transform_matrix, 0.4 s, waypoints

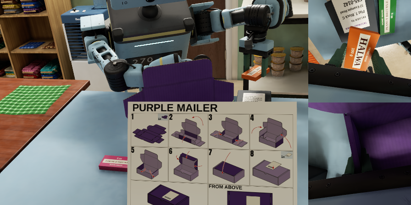R 607 119 24, 50 0 -87, -3 -100 -1, 9. L 508 318 149, 0 0 -100, -81 -58 0, 57. Base. Camera 1641 -196 695, -88 10 -47, 17 98 -10
right matrix: 0.866 -0.025 0.499 0.607 -0.027 -1.000 -0.003 0.119 0.499 -0.011 -0.867 0.024; gripper: 0.009
left matrix: 0.585 -0.811 0.002 0.508 -0.811 -0.585 0.004 0.318 -0.002 -0.005 -1.000 0.149; gripper: 0.057
base: 0.000 0.000 0.000

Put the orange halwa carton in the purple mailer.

right matrix: 0.897 -0.003 0.443 0.604 0.001 -1.000 -0.010 0.123 0.443 0.009 -0.897 0.059; gripper: 0.038
left matrix: 0.747 -0.664 0.000 0.526 -0.664 -0.747 0.005 0.297 -0.004 -0.004 -1.000 0.147; gripper: 0.048
